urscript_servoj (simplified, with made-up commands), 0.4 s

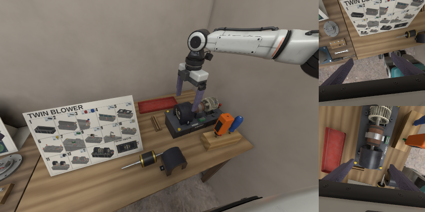R joints 112 42 -110 86 107 -87 120, 517 -251 229, 0 1 -100, -98 -19 0, 120. L joints 150 65 -113 112 -56 110 -132, 329 320 388, 0 0 -100, 0 -100 0, 128. Torso joints 405. Base. Camera 151 -21 561, 72 -19 -67, -25 -97 0
right: servoj([1.9630, 0.7300, -1.9135, 1.4983, 1.8695, -1.5191, 2.0932])
right: rq_move(15)
left: servoj([2.6109, 1.1399, -1.9759, 1.9540, -0.9722, 1.9255, -2.3042])
left: rq_move(0)
set_torso([0.405])
set_base([0.000, 0.000, 0.0000])

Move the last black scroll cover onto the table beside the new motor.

right: servoj([1.9336, 0.7192, -1.9236, 1.4600, 1.8524, -1.4986, 2.1371])
left: servoj([2.6110, 1.1408, -1.9760, 1.9543, -0.9721, 1.9258, -2.3045])
set_base([0.000, 0.000, 0.0001])
